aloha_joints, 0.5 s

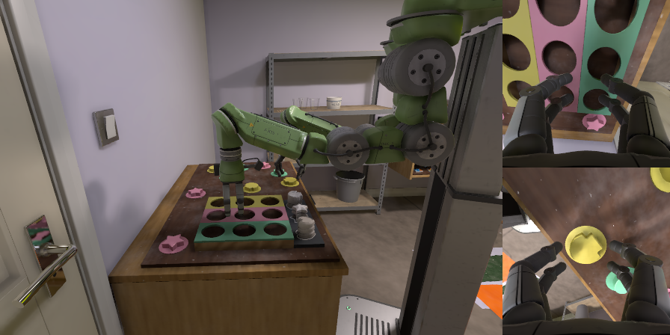R joints -10 -26 73 65 57 -145 70, 449 -136 57, 0 0 -100, 100 -6 0, 69, tips 19 -42 147, 18 42 147, -18 42 146, -18 -42 146. L joints 15 -14 85 38 55 -142 -20, 497 308 105, 0 0 -100, -50 87 0, 41, tips 19 29 146, 18 -29 147, -18 -30 147, -18 29 147. Torso joints 725. Base. Camera 171 895 456, 39 -86 -33, -91 -40 -3
[0.261, -0.242, 1.490, 0.666, 0.968, -2.472, -0.346, 0.33, 0.019, 0.029, 0.146, 0.018, -0.029, 0.147, -0.018, -0.030, 0.147, -0.018, 0.029, 0.147, -0.167, -0.452, 1.270, 1.127, 0.999, -2.523, 1.227, 0.54, 0.019, -0.042, 0.147, 0.018, 0.042, 0.147, -0.018, 0.042, 0.146, -0.018, -0.042, 0.146, 0.725, 0.000, 0.000, 0.000]

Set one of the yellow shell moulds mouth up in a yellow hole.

[0.261, -0.243, 1.491, 0.666, 0.968, -2.472, -0.346, 0.33, 0.019, 0.029, 0.146, 0.018, -0.029, 0.147, -0.018, -0.029, 0.147, -0.018, 0.029, 0.147, -0.169, -0.430, 1.178, 1.150, 0.930, -2.431, 1.169, 0.55, 0.019, -0.042, 0.147, 0.018, 0.042, 0.147, -0.018, 0.042, 0.146, -0.018, -0.042, 0.146, 0.725, 0.000, 0.000, 0.000]
